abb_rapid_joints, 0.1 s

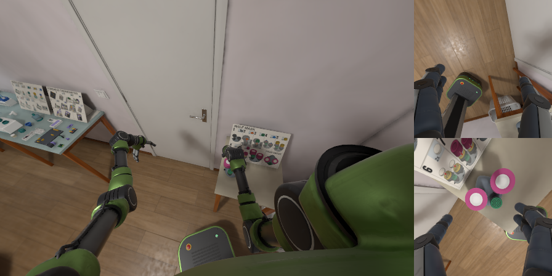R joints 10 -6 104 4 -54 157, 508 -312 995, 8 -20 -98, -99 -15 -5, 111, tips 0 -65 145, 12 63 146, -12 63 147. L joints 6 35 56 38 -71 110, 717 221 1031, 5 0 -100, 55 -84 3, 126, tips 0 75 145, 12 -74 147, -12 -74 147. Torso joints 833. Base. Camera 107 -23 1832, 59 -19 -79, -30 -95 0
T_ROB_R: MoveAbsJ [9.6,-6.2,104.4,4.1,-53.8,156.7], vmax, fine, tool0;
T_ROB_R: g_MoveTo 110.6;
T_ROB_R: Set_thumb [0.0,-64.6,145.4];
T_ROB_R: Set_index [11.5,63.1,146.3];
T_ROB_R: Set_middle [-11.5,63.1,146.7];
T_ROB_L: MoveAbsJ [5.9,34.8,55.6,37.6,-71.0,110.1], vmax, fine, tool0;
T_ROB_L: g_MoveTo 126.1;
T_ROB_L: Set_thumb [0.0,75.2,145.4];
T_ROB_L: Set_index [11.5,-74.1,146.5];
T_ROB_L: Set_middle [-11.5,-74.1,146.5];
Set_torso [833.4];
Set_base [0.0,0.0,0.0];

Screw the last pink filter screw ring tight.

T_ROB_R: MoveAbsJ [1.2,-16.2,118.3,-2.7,-52.6,147.3], vmax, fine, tool0;
T_ROB_R: g_MoveTo 111.5;
T_ROB_R: Set_thumb [0.0,-65.1,145.3];
T_ROB_R: Set_index [11.5,63.9,146.2];
T_ROB_R: Set_middle [-11.5,63.5,146.4];
T_ROB_L: MoveAbsJ [5.9,34.9,55.4,37.6,-70.9,110.0], vmax, fine, tool0;
Set_base [0.0,-0.1,0.0];
